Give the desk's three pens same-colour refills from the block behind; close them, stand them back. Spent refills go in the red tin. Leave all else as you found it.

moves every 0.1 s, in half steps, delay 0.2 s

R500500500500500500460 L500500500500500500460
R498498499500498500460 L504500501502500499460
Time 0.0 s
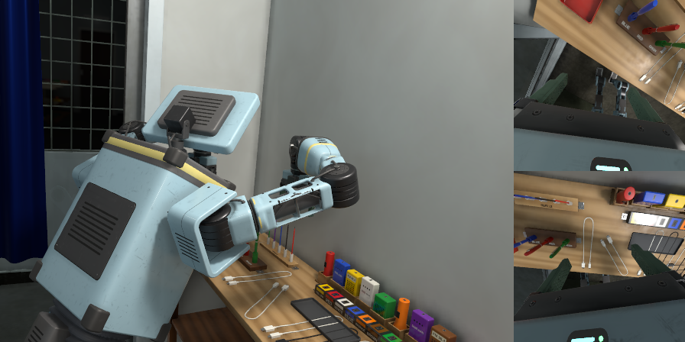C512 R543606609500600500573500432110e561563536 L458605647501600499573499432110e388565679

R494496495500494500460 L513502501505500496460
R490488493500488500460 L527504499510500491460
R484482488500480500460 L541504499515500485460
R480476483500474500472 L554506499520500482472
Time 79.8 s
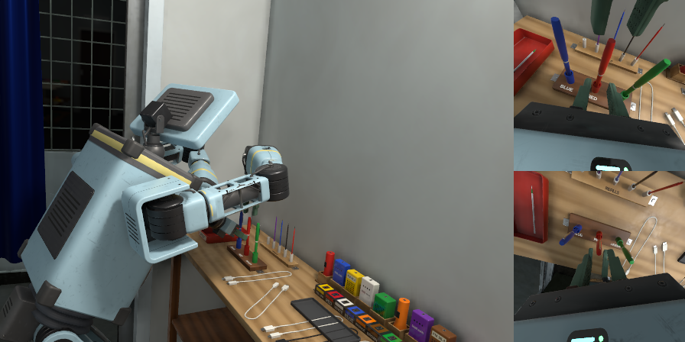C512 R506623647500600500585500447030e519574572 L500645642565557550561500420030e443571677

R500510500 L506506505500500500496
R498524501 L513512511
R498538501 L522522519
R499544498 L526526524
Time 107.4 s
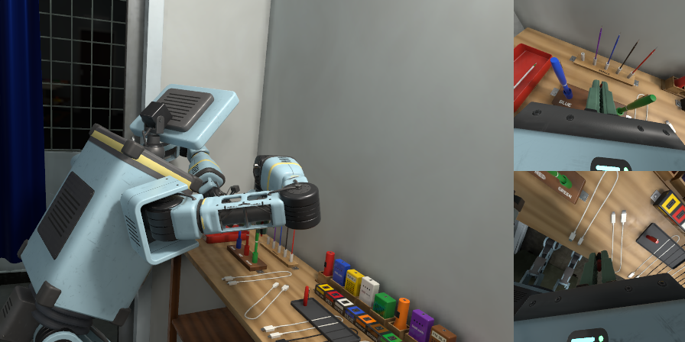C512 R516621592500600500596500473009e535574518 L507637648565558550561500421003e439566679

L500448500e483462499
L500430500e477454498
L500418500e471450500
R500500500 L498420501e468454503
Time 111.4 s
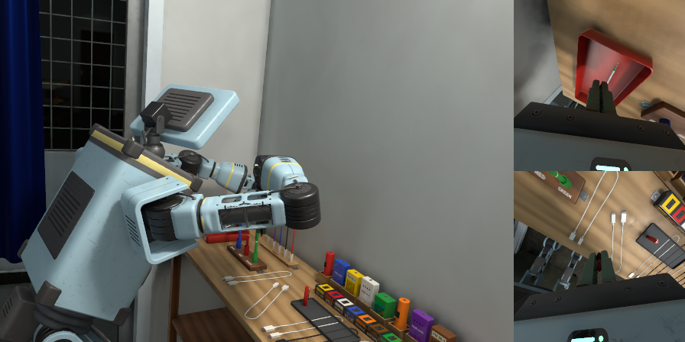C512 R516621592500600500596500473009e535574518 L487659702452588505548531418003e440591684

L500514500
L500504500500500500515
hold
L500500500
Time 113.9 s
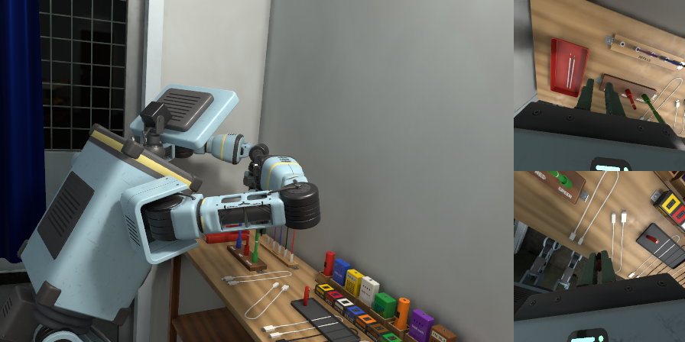C512 R516621592500600500596500473009e535574518 L509626680499600503551503414022e432570688

L573504421507526479500
L573504421507526479500e543500454
L570506419507526481500
L571504421507526481500
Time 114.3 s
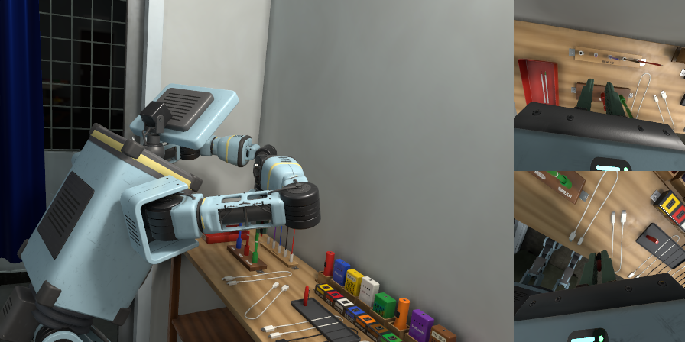C512 R516621592500600500596500473009e535574518 L525625662517598505535498406022e439570680

L568508426505524482500
L559512437506520484500
L538518464503512489500
L518522491e511512488
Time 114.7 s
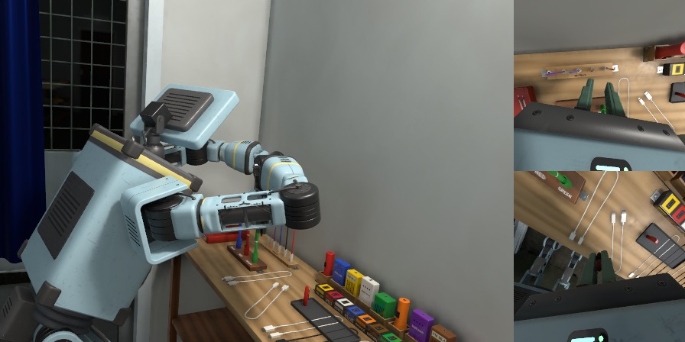C512 R516621592500600500596500473009e535574518 L540626645531595505517500401022e449572669

L507516502e503502495
hold
hold
hold
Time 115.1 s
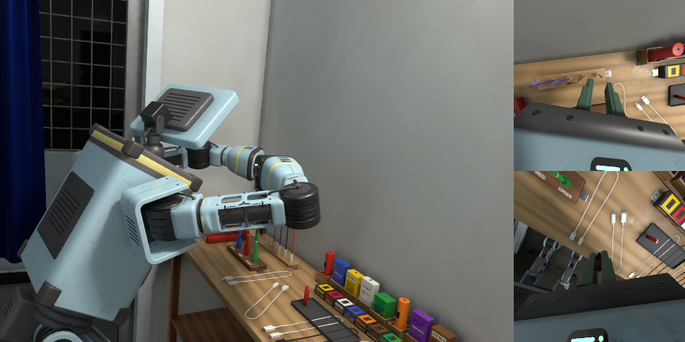C512 R516621592500600500596500473009e535574518 L544630642534594504513500401022e452574665

hold
L504510501
L511522501
L517536501
L519544501
L516538499
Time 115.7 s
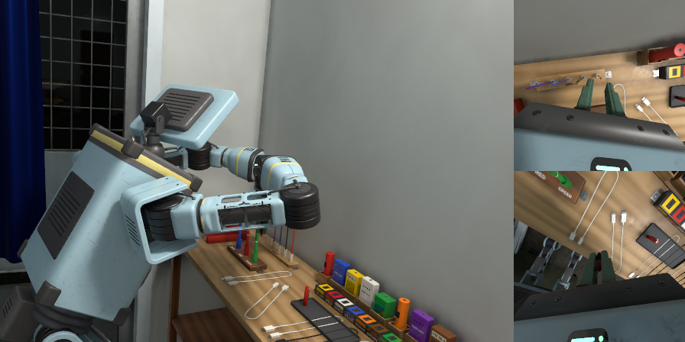C512 R516621592500600500596500473009e535574518 L545632642534594504513500401022e453576664

L513526501
L506514500502500499500
hold
hold
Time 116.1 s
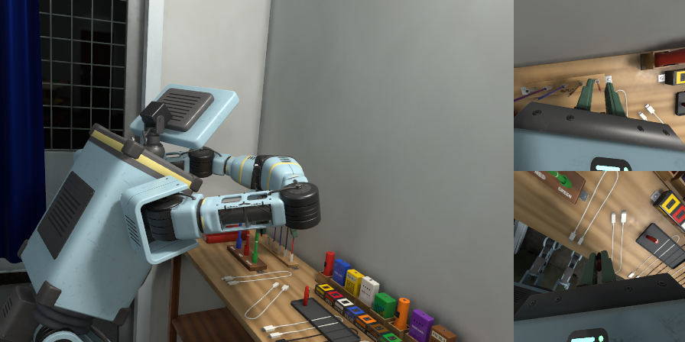C512 R516621592500600500596500473009e535574518 L548640642534594504513500401022e455582661

hold
L501500502500500500478
hold
hold
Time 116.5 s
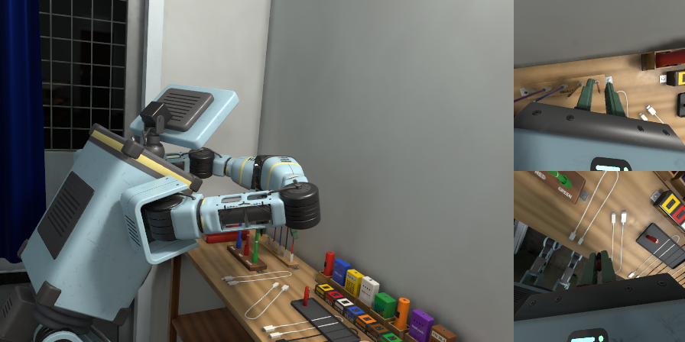C512 R516621592500600500596500473009e535574518 L549640642534594505513500401022e455582660

hold
hold
hold
hold
L500488500
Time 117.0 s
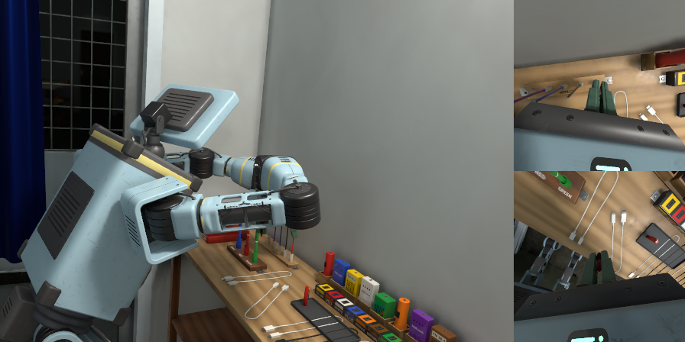C512 R516621592500600500596500473009e535574518 L549640642534594505513500401003e455582660

L500472500
L498448501
L496430499501498502500
L481420491500490500500e487446504
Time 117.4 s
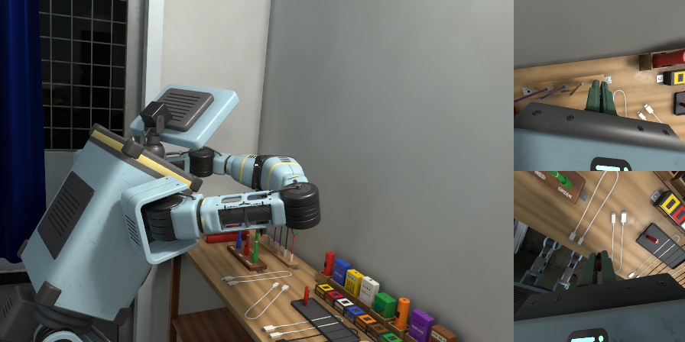C512 R516621592500600500596500473009e535574518 L549636642534594505513500401003e455581660

L463418481500482500500e479436512
L443424489500474500500e467436528
L428436502500468500500e457436537
L417460524500468500500e445448553
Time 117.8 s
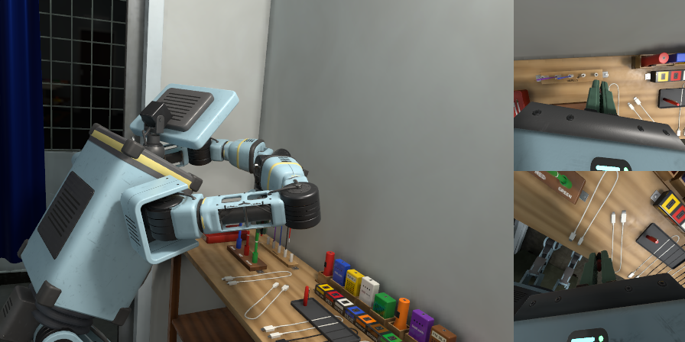C512 R516621592500600500596500473009e535574518 L543619640533594508523501403003e453570661

L410482541498470501500e437462564
L405496546499472502500e433472565
L405500540501476502500e433474557
L413502515500484500500e443476541
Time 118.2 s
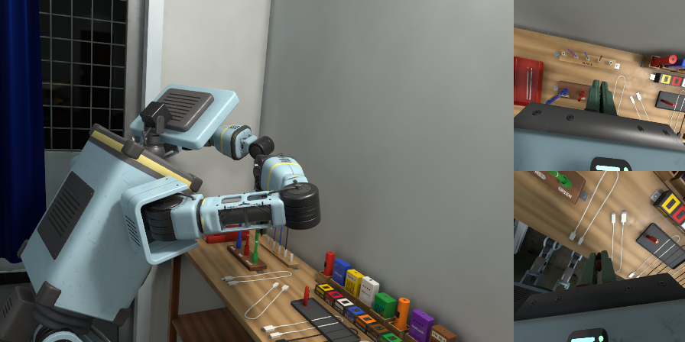C512 R516621592500600500596500473009e535574518 L524611646531594516545500411003e441558673

L426506490498492501500
L454512484
L478516490
L494512495501500502500
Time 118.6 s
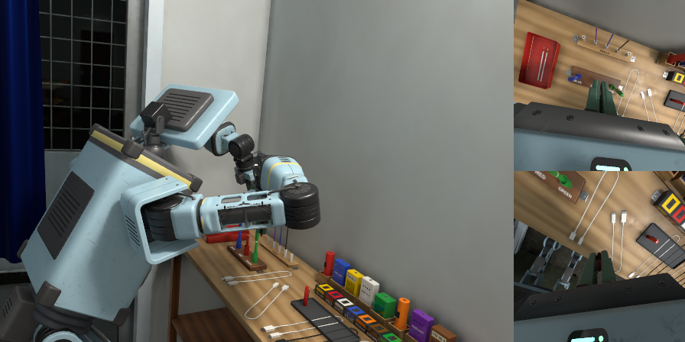C512 R516621592500600500596500473009e535574518 L507612648529594519554500416003e428553682

hold
L500502500
hold
L500500500
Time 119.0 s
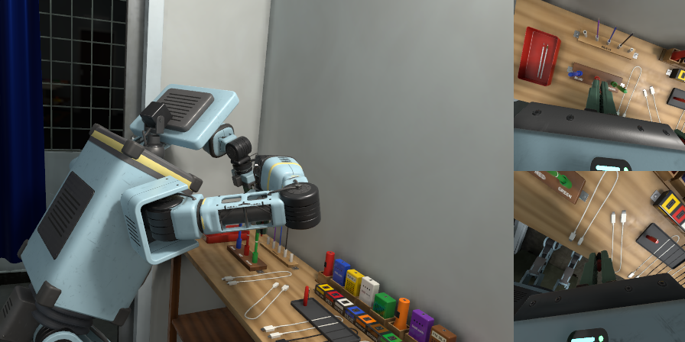C512 R516621592500600500596500473009e535574518 L505614647529594519554501416003e428554683

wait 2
L503502497
L507506496
L507512496
L503518497
L502526499
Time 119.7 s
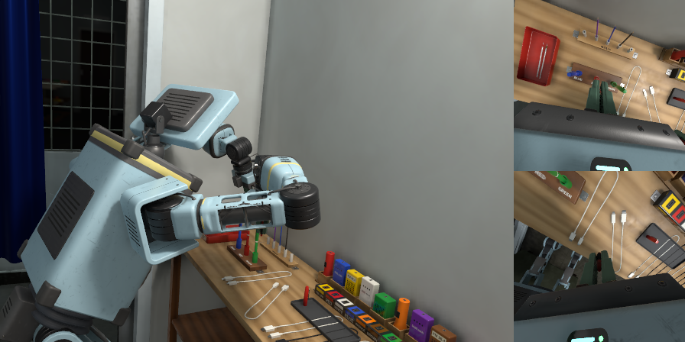C512 R516621592500600500596500473009e535574518 L506614647529594519554500416003e428554683

L500538500
L500554500e509518504
L500568500e513524502
L500568500e512528505
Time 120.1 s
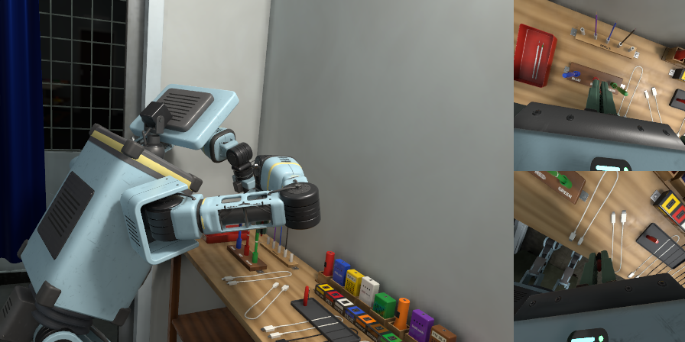C512 R516621592500600500596500473009e535574518 L507620646529594519554501416003e430557683

L500562500e512530505
L500542500e509520502
L500526500
L500512500
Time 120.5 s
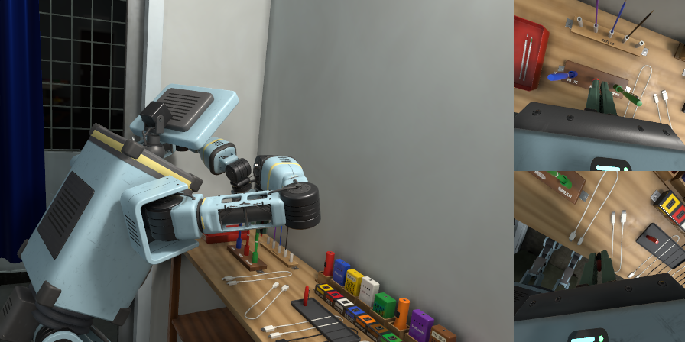C512 R516621592500600500596500473009e535574518 L507634646529594519554500416003e433563684

hold
hold
hold
L500498500500500500519
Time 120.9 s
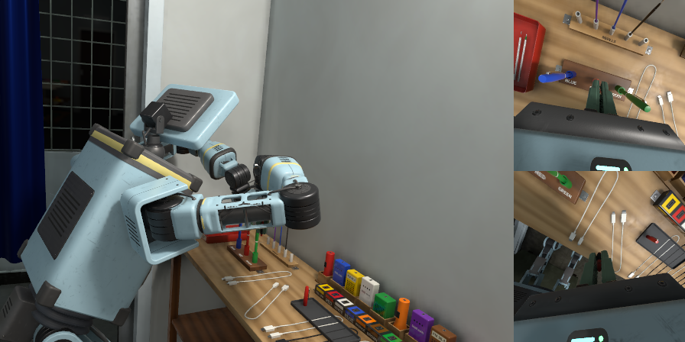C512 R516621592500600500596500473009e535574518 L507638646528594518554500416003e434564684

hold
hold
hold
R499500502 L500502500501500498500
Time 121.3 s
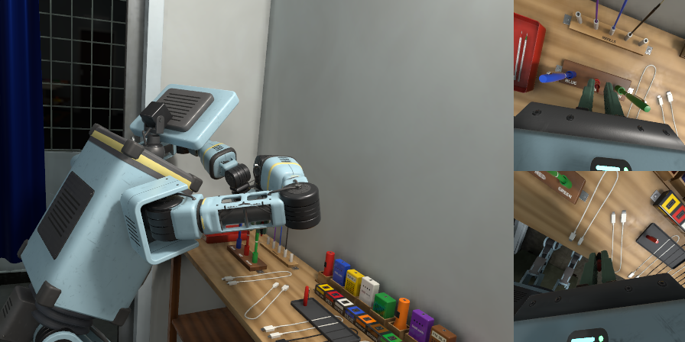C512 R516621592500600500596500473009e535574518 L507638646529594519554500416022e433564684

R498500509 L500502500505500494500
R497500520500498500500 L498504501509498487500
R494500531500494500500 L499508502513496480500
R491500542500492500500 L497512503518496474500
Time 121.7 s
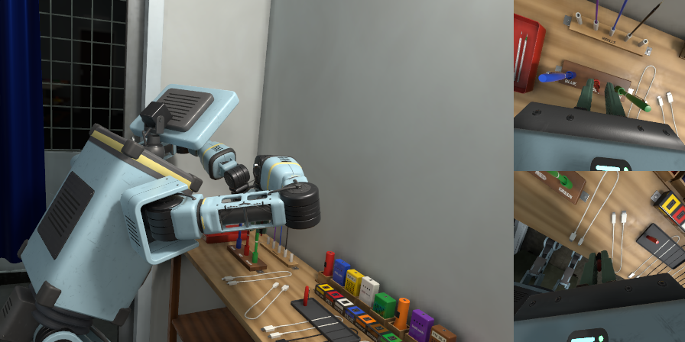C512 R515621593500600500596500473009e535574519 L507638646530593520554501416022e433564684

R489500555500492500500 L498514501521496471500
R486500568500490500500 L499518502520494469500e518500482
R486500581500486500500 L501526504520494469500e524514483
R483500592502484499500 L503534503521496471500e532530480
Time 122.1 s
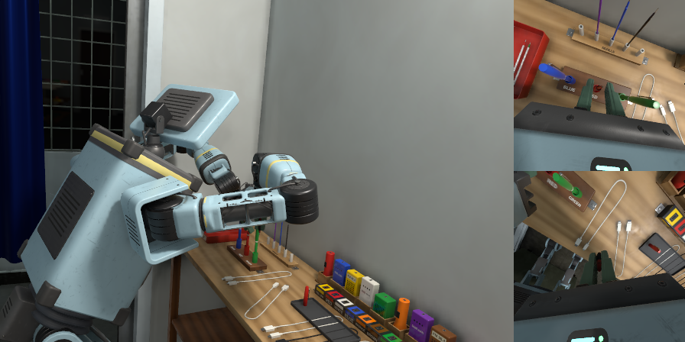C512 R514621602500600500597500478009e535574529 L506640647546583532557501417022e434564683

R481500599502484499500 L503540503521496471500e536538479
R481498599502484499500 L505534503518496476500
R482498595502484499500 L502524501510498485500
R483500586500486500500 L501512502506498492500
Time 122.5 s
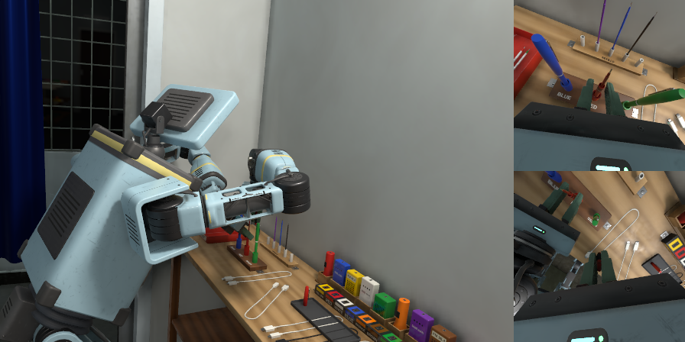C512 R510621622500600500599500489009e531573548 L506648648561565546560500420022e441569679

R484500575500488500500 L500504500
R488504560502490499500
R493510541502494499500
R497514526502496499500
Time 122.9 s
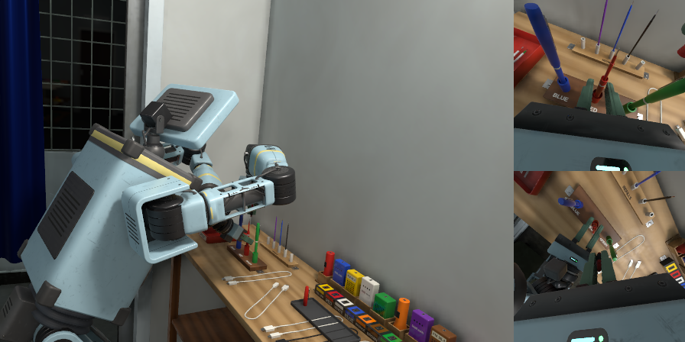C512 R506621641499600499600501500009e522574567 L507651648565557550561500421022e444573676

R499514511
R501510502
R500504500
hold
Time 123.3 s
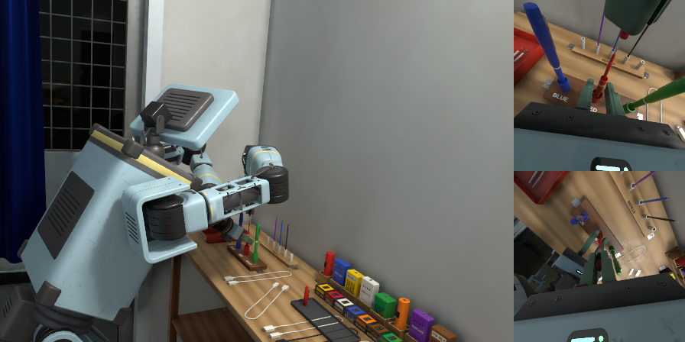C512 R505623647500600500600500504009e519576572 L507651648565558550561500421022e444573676

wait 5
R500502500
R501506502
R502510501
R502510501
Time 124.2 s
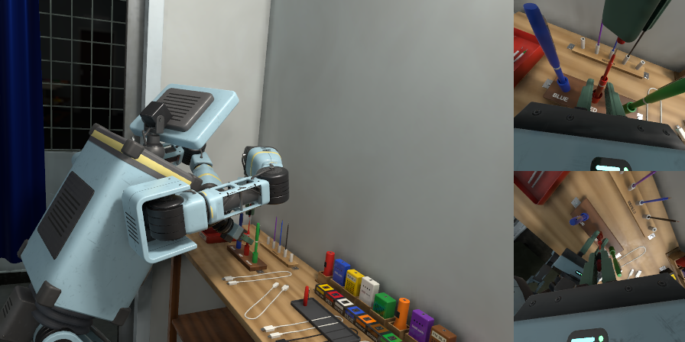C512 R505624647500600500600500503009e519576572 L507651648565558550561500421022e444573676

R500510500
R500510500
R500510500
R500512500
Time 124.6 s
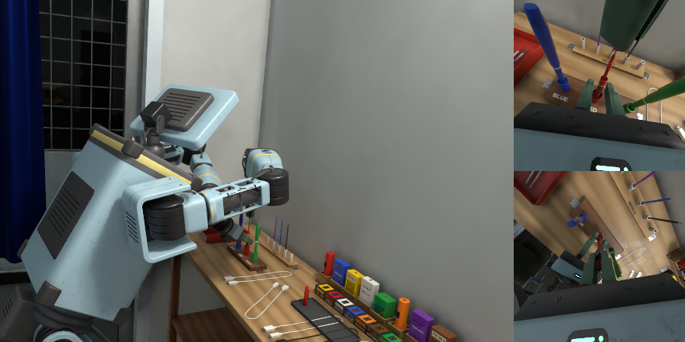C512 R505626648500600500600500503009e519577572 L507651648565558550561500421022e444573676

R500512500
R500512500
R500510500
R500510500
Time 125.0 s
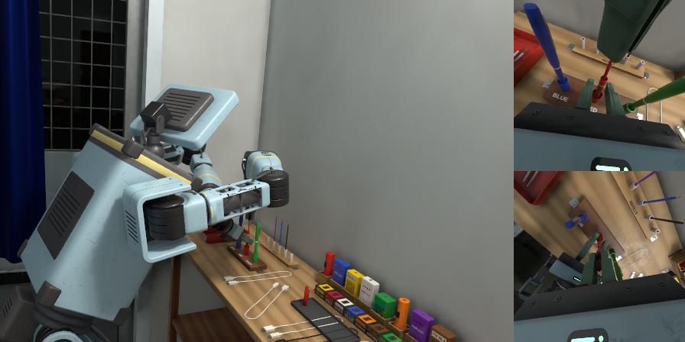C512 R505628648500600500600500503009e520579572 L507651648565558550561500421022e444573676

R500512500
R500512500e500498500
R499510498
R499508498
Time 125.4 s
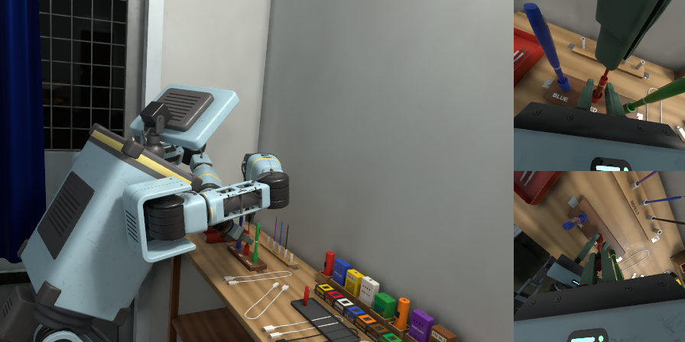C512 R505631648500600500600500503009e520580572 L507651648565558550561500421022e444573676

R500512500
R500512500
R500512500
R502510499
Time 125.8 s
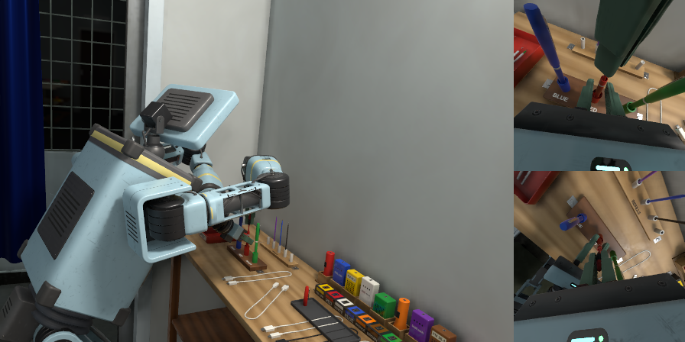C512 R505633647500600500600500503009e520580572 L507651648565558550561500421022e444573676

R500510500
R500512500
R500512500
R500510500
